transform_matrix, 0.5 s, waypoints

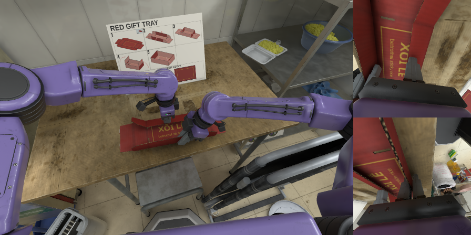R 412 -59 22, -4 50 -87, -100 -10 -1, 10. L 507 -10 31, 4 0 -100, 99 9 4, 0. Base. Head -6 54. Camera 119 -7 575, 59 -6 -81, -11 -99 0
right matrix: 0.088 -0.995 -0.042 0.412 -0.863 -0.097 0.497 -0.059 -0.498 -0.007 -0.867 0.022; gripper: 0.010
left matrix: -0.094 0.995 0.036 0.507 0.996 0.094 0.003 -0.010 -0.001 0.036 -0.999 0.031; gripper: 0.000
base: 0.000 0.000 0.000
head: -0.108 0.943

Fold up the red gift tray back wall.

right matrix: 0.085 -0.995 -0.047 0.415 -0.862 -0.097 0.498 -0.059 -0.500 -0.002 -0.866 0.021; gripper: 0.000
left matrix: -0.094 0.994 0.045 0.510 0.996 0.094 0.006 -0.010 0.001 0.046 -0.999 0.022
base: 0.000 0.000 0.001
head: -0.110 0.942
